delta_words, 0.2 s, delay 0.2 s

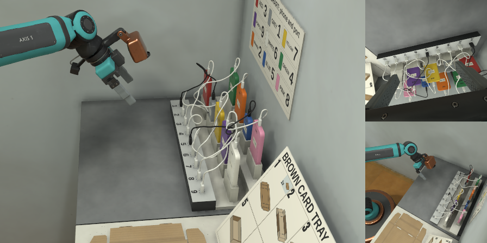R -123 740 1252, 58 81 8, -14 0 99, 110. Base. Camera 976, 2 56 83, 100 -3 0

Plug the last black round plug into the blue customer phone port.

done
